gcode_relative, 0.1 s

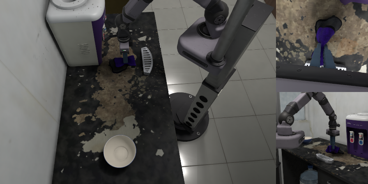R 367 318 79, 0 0 -100, 71 -71 0, 9. Camera -180 844 989, 33 -39 -86, -76 -65 0

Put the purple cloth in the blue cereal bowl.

G91 G1 X-12.7 Y13.8 Z14.2 A1.2 B0.1 C-1.3 S4.1
